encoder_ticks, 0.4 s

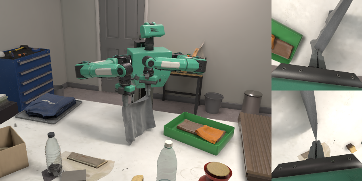R joints 98 49 -84 87 -85 101 -89, 645 -325 1091, 0 1 -100, 79 61 1, 2. L joints 99 -1 -83 85 -82 98 -126, 508 -144 1092, 1 1 -100, -56 -83 -1, 3. Torso joints 623. Base. Camera 1968 -614 1687, -90 24 -35, 25 97 2
3163,2604,1090,3041,1081,3200,1041,2,3178,2034,1106,3015,1113,3164,610,3,623,0,0,2048

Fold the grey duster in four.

3140,2688,1097,3131,1077,3170,1045,4,3172,1989,1088,3039,1098,3150,673,2,623,0,0,2048
